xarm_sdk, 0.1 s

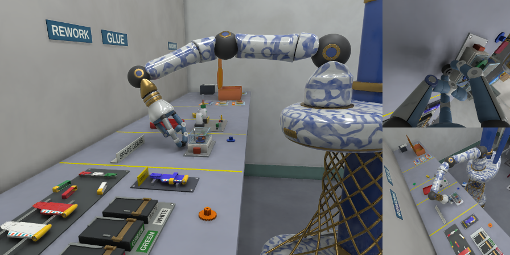R 542 -116 25, -40 36 -84, -62 57 54, 30, tips 0 29 103, 20 7 151, -19 7 150. Base. Camera 746 699 282, -28 -93 -25, -95 30 -4
arm.set_servo_cartesian([542.0, -116.3, 24.7, 147.3, -0.1, -132.1])
arm.set_gripper_position(180)
arm.move_thumb(0.0, 28.5, 102.6)
arm.move_index(19.6, 7.2, 150.7)
arm.move_middle(-18.6, 6.7, 150.3)
base.move(0.0, 0.0, 0.0)

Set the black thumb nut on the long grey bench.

arm.set_servo_cartesian([542.0, -116.1, 24.5, 147.3, -0.1, -132.1])
arm.set_gripper_position(157)
arm.move_index(16.8, 6.0, 149.9)
arm.move_middle(-15.8, 5.5, 149.8)
